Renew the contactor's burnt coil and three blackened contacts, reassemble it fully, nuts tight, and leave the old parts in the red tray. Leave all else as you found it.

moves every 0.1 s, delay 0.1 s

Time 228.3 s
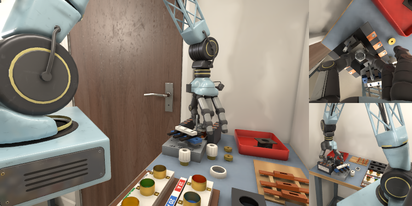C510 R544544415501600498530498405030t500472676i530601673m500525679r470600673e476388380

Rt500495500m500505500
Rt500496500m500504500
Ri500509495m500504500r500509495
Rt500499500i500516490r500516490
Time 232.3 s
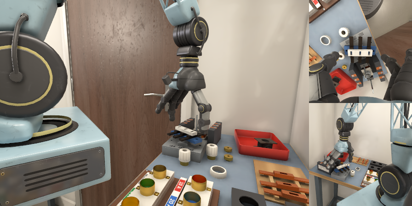C510 R525537390499600502444498583125t500425676i530624657m500573678r470622659e468377348

hold
R500501500
R500500500
hold
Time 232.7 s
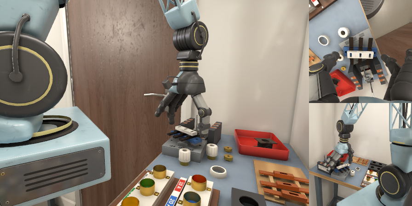C510 R525539390499600502445498583125t500425676i530624657m500573678r470622659e468377348

hold
hold
hold
hold
R500504500
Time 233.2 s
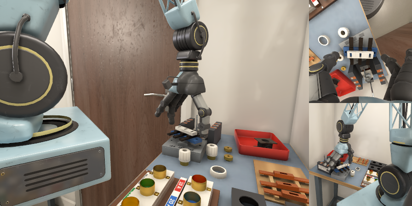C510 R525539390499600502445498583125t500425676i530624657m500573678r470622659e468377348

R500509500500499500500
R501515500
R501517501
R500513501
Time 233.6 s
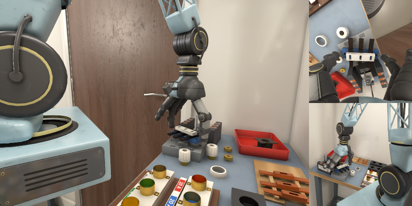C510 R525545390499600501444498583125t500425676i530624657m500573678r470622659e473379351

R500508500
hold
R500501500
R500500500
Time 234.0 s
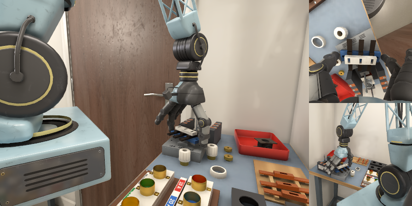C510 R525546390499600501444498583124t500426676i530624657m500573678r470622660e475380352

Rt500505500m500497500r500503497
Rt500506500m500495500
Rm500495500
Rm500495500
Rm500495500
Rt500502500m500495500
Rt500499500m500498500
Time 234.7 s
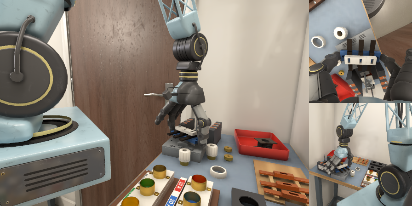C510 R525546390499600501444498583114t500430676i530624657m500567678r470621660e475380352

Rt500504501i500498502m500491501r500502498
Rt500510501i500493506m500482501r500498502
Rt500515501i500493506m500477500r500494505
Rt500514501i500492506m500478500r500492506
Rt500516501i500492506m500476500r500492506
Ri500492506r500494504
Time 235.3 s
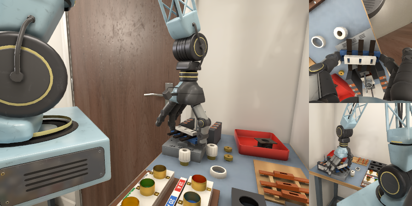C510 R525546390499600501444498583111t500431676i530616664m500565678r470614666e475380352

Ri500492505r500494504
Ri500492505r500495503
Ri500492505r500494504
R500499500i500492505r500495503
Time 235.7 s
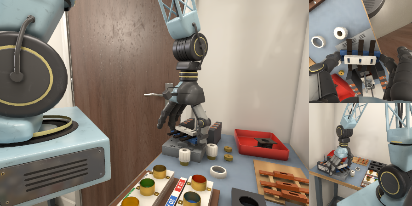C510 R525546390499600501444498583110t500431676i530606670m500565678r470607670e475380352

R500496500i500492504r500496502
R500493500
R500485500r500498501
R500475500i500497501r500497502
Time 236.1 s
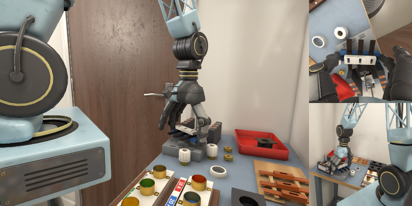C510 R525544390499600502444498583110t500431676i530598675m500565678r470602673e472379350

R501469501500501500500
R502470502500503500500
R502477503500504500500r500500499
R502485503500504500500
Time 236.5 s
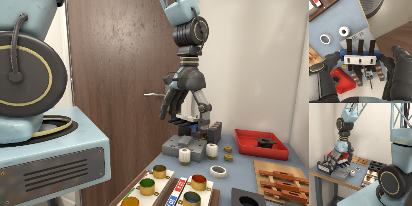C510 R526533391499600502446498584110t500431676i530595676m500565678r470600675e463376345

R503489504500505500500
R506488507500509500500r500496502
R511487513500518500500
R517489521500528500500
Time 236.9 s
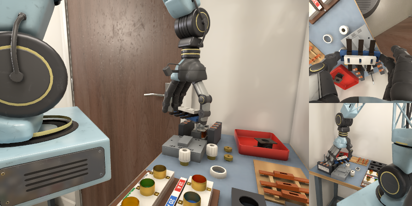C510 R527527394499600502457498590110t500431676i530595676m500565678r470598675e462375345

R521494526500535501500
R522498529500538500500
R521499528500537500500
R520498525500534500500
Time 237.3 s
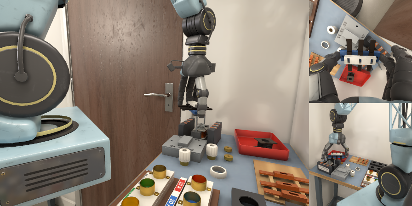C510 R537525406500600501514499599110t500431676i530595676m500565678r470595676e469378353

R517499521500528500500
R512499516501521499500
R508499511501515499500
R505499506500510500500
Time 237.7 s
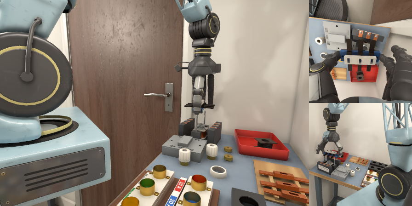C510 R543525413501600502544498590110t500431676i530595676m500565678r470595676e474380358

R504502504500506500500
R504503505501505499500
R503502504501504499500
R501501502500502500500
